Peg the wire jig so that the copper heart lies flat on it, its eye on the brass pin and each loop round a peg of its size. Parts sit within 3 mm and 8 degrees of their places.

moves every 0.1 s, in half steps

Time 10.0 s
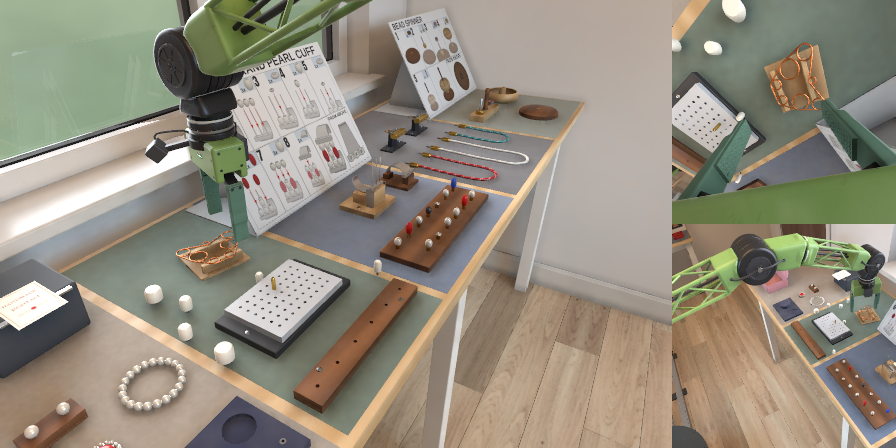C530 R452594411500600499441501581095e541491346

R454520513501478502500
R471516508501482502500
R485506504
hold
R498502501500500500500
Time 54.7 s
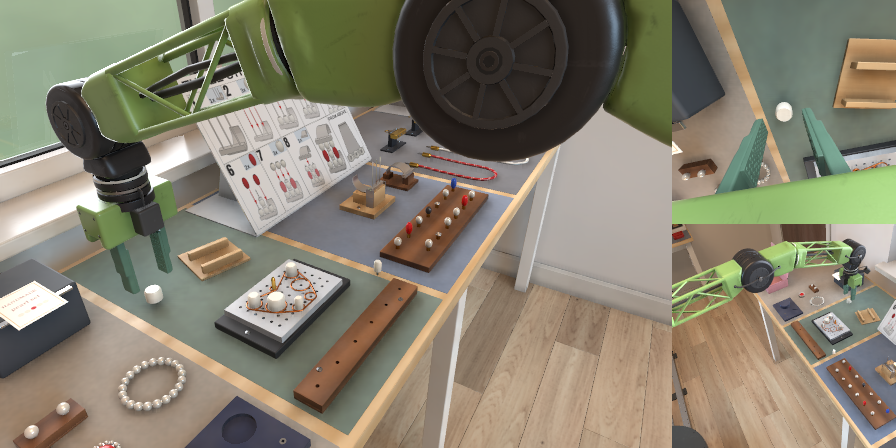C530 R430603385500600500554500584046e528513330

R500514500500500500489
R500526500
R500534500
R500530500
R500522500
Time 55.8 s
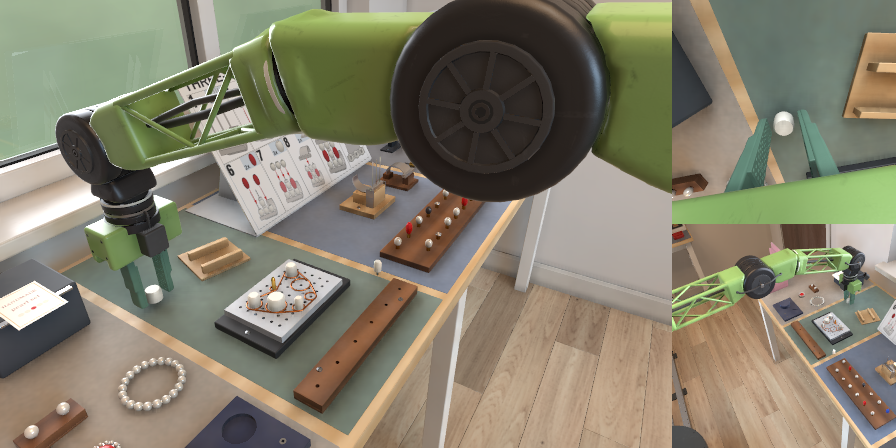C530 R430611385500600500554500584035e527520330

hold
hold
hold
hold
hold
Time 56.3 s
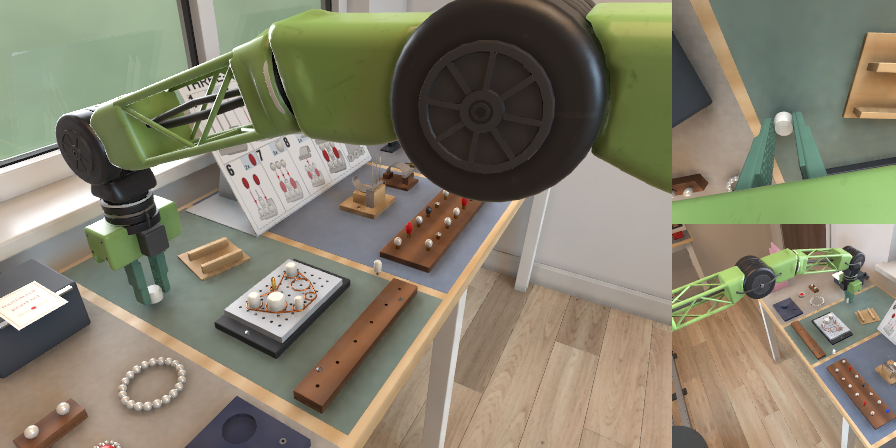C530 R430611385500600500554500584023e527520330

R500498500500500500495
R500486500
R501470502
R515454503
R532446502
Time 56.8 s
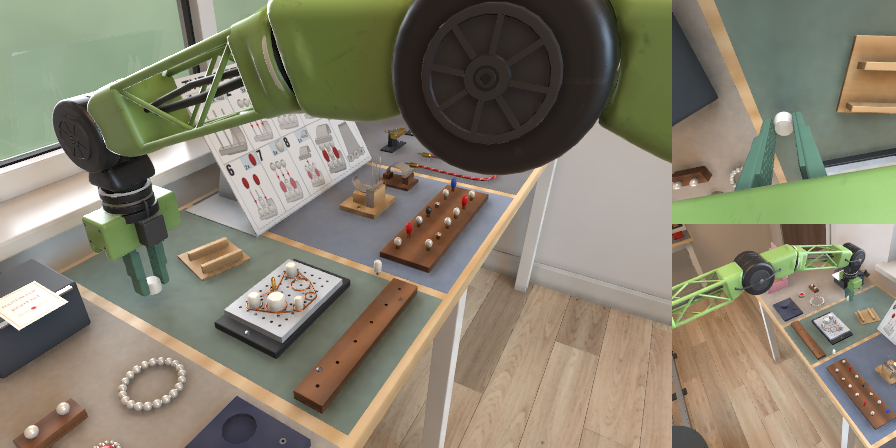C530 R431606386500600500554500584023e528512331

R550446502
R565462502
R581474503
R592476504
R598484505
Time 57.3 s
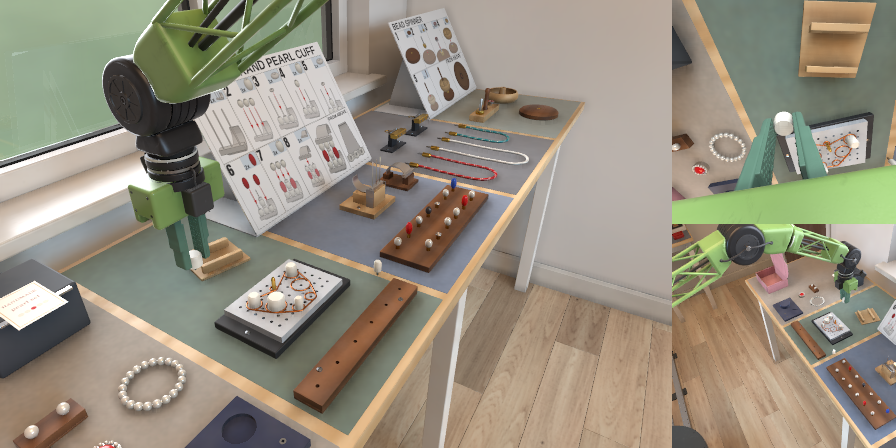C530 R447597386499600500554500584023e536477333

R602494507
R602500504
R602506504
R596516506
R579528504
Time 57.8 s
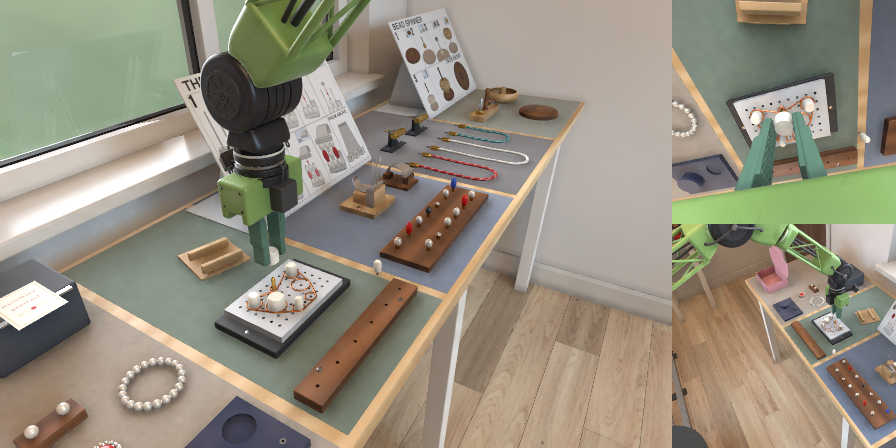C530 R476597388499600500554500584023e547457338

R558534503
R530534502
R508526501
R499514498
hold
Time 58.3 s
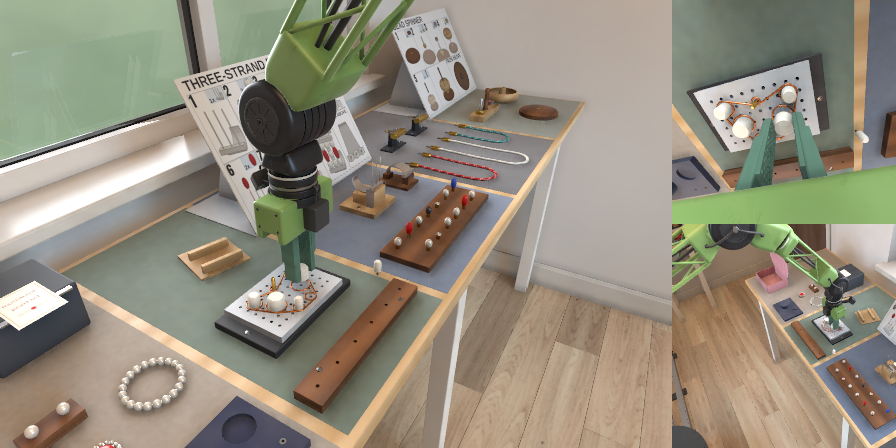C530 R484605388500600500554500584023e548458341

hold
hold
hold
R500502500
R500506500
R500510500
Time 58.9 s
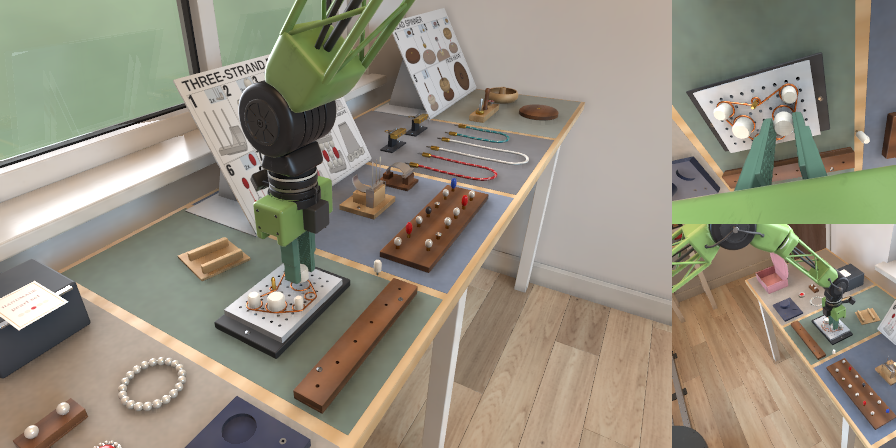C530 R484605388500600500554500584023e548458341

R500510500
R500510500
R500508500
R500510500
R500508500
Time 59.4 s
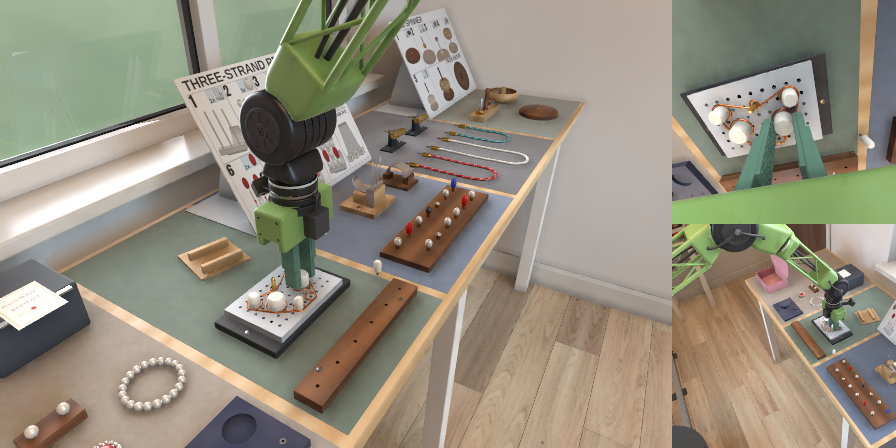C530 R484607388500600500554500584023e548460341

hold
hold
R500502500500500500510
R500502500500500500507
hold
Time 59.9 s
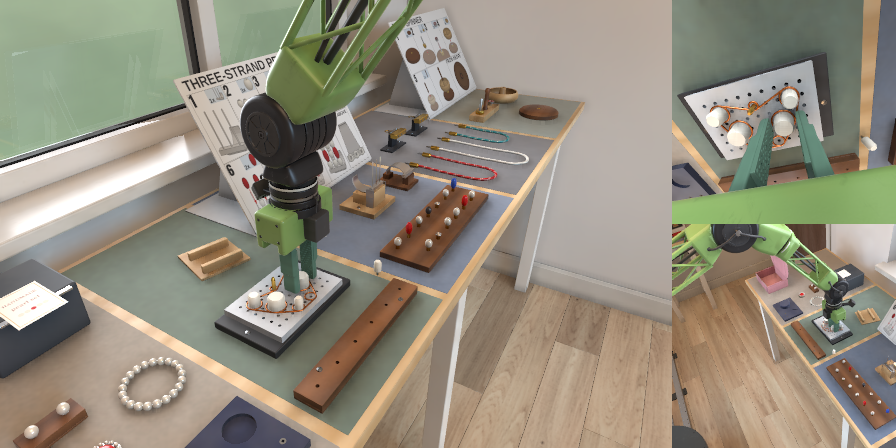C530 R484608388500600500554500584030e547461341

hold
R500496500
R500484500
R504472502
R513464507
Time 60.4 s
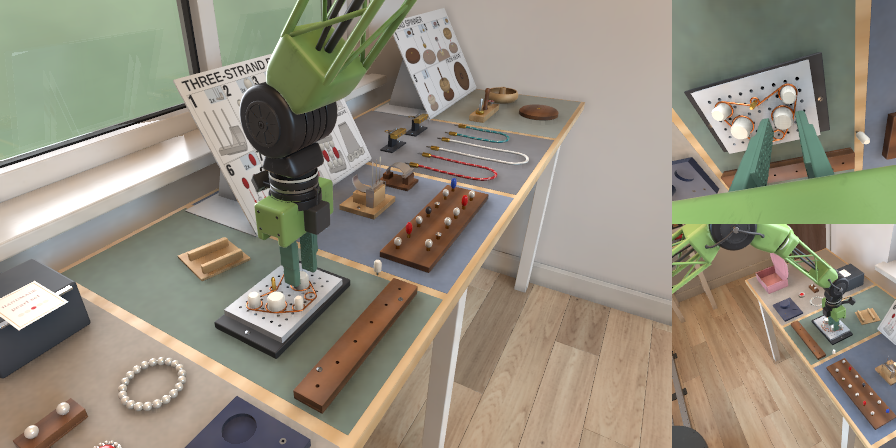C530 R484604388500600500554500584030e548458341

R530464515500500500503
R555472525500500500503
R577484534
R585494537
R584504536
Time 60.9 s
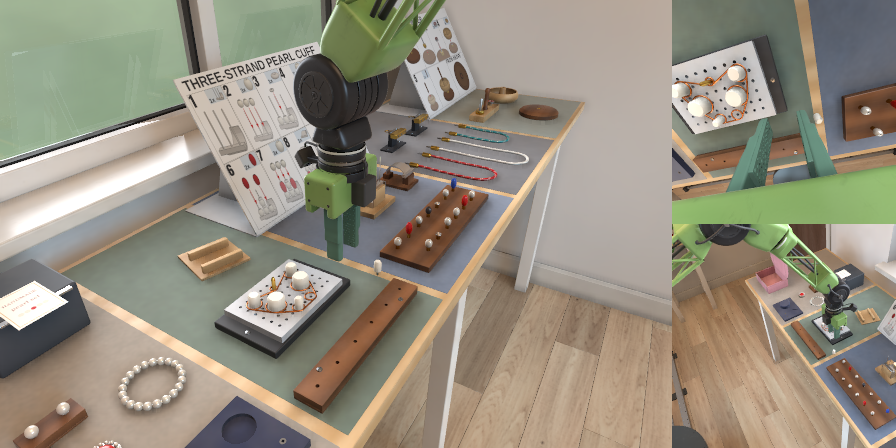C530 R501599396500600500554500584033e558449346

R576512532
R561518529
R536520517
R518518506
R506508501
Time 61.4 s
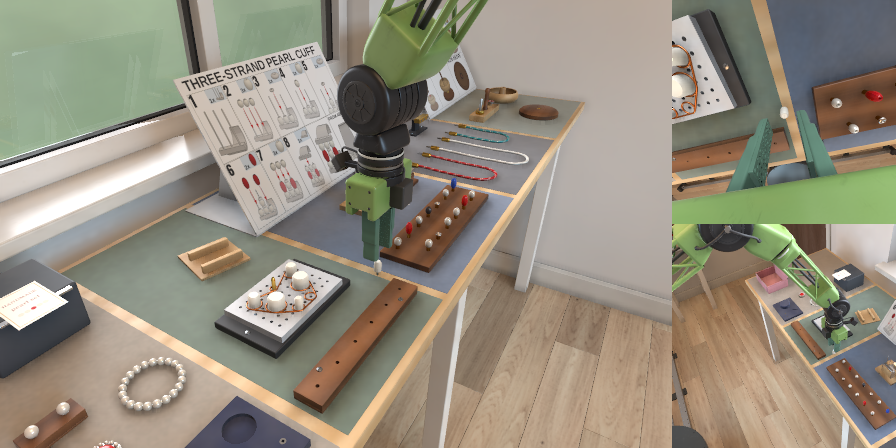C530 R513604401500600500554500584033e564448353

hold
hold
hold
R500514500500500500491
R500526500
R500534500
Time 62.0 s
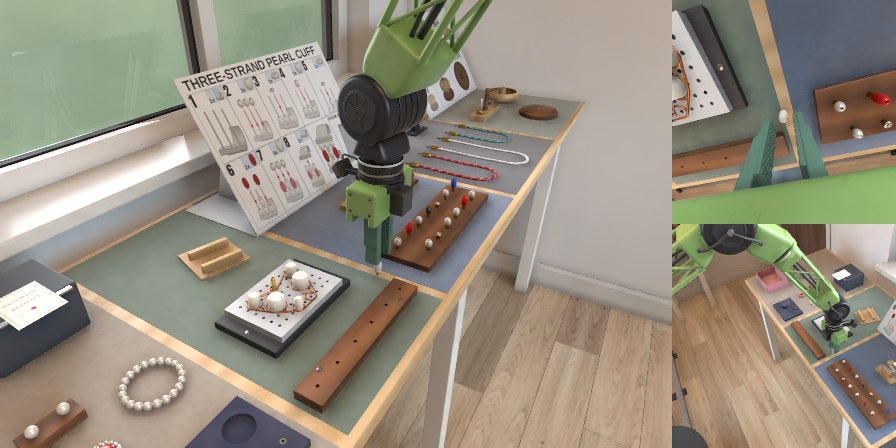C530 R513607401500600500554500584024e563451354

R500532500
R500524500
R500514500
hold
R500502500
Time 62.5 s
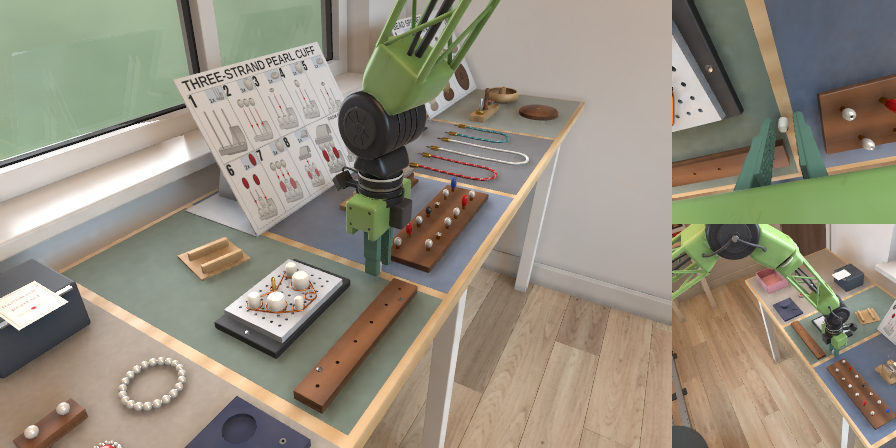C530 R513612401500600500554500584024e562455355

R500502500500500500484
hold
hold
hold
hold
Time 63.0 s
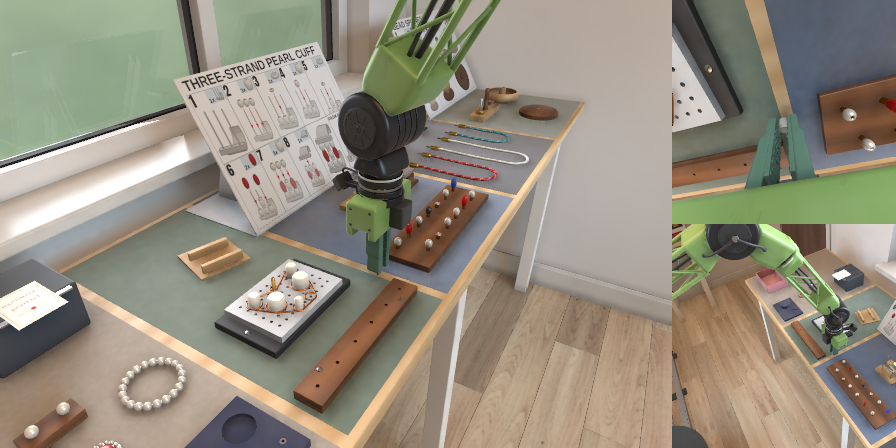C530 R513612401500600500554500584011e562455355

hold
R500498500
R500488500
R498474497
R483460485
R465454472
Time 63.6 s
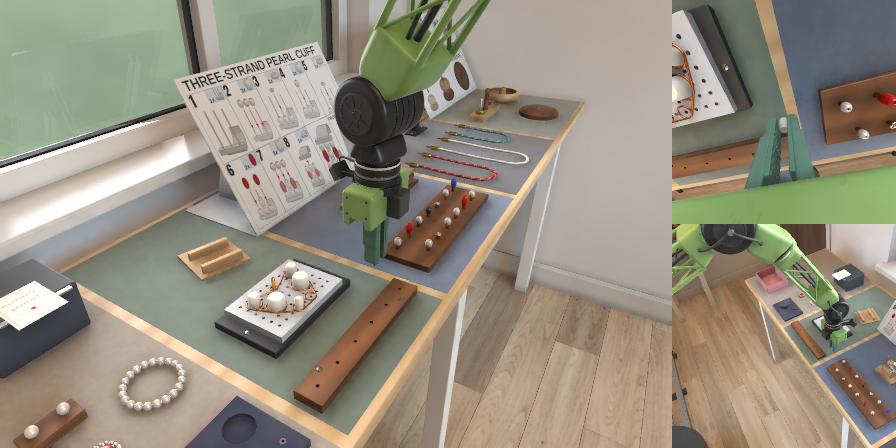C530 R510606399500600500554500584011e562451353

R445464459
R433476451
R426488444
R428496444
R439506451
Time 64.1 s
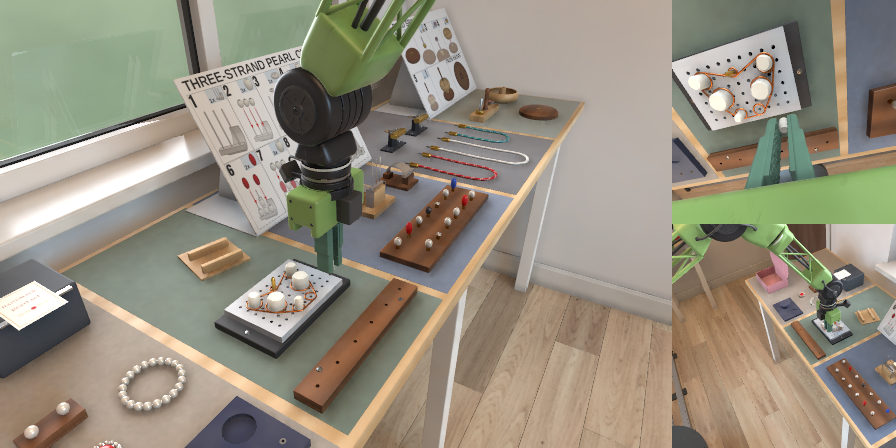C530 R495601387500600500554500584011e553449341

R450514463
R473518478
R488520491
R497512500
hold
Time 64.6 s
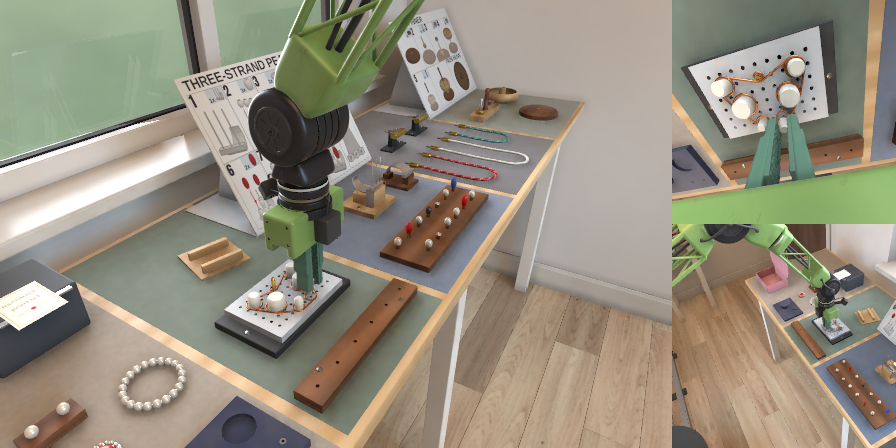C530 R488605382500600500554500584011e549454338

hold
hold
R500504500
R500506500
R500508500
R500508500
